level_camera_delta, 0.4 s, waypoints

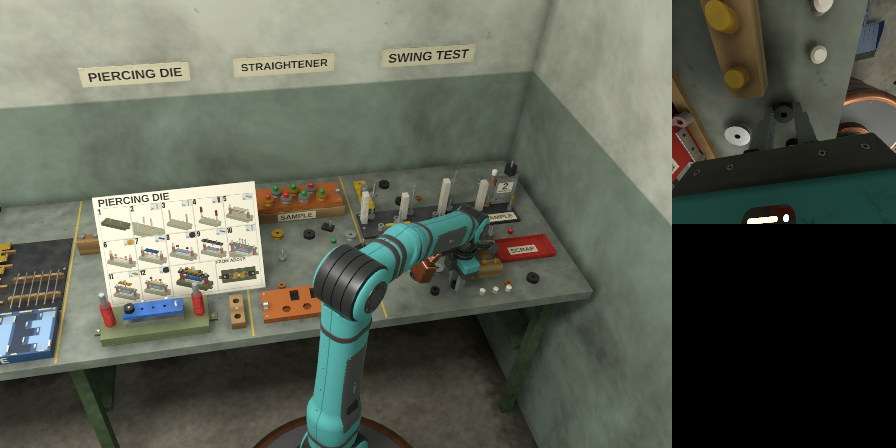R 385 1285 1199, 0 100 0, 37 0 -93, 25. Base. Camera 1300, 2 67 75, 100 -3 0

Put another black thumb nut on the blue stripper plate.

R513460489500500500475 B500500500
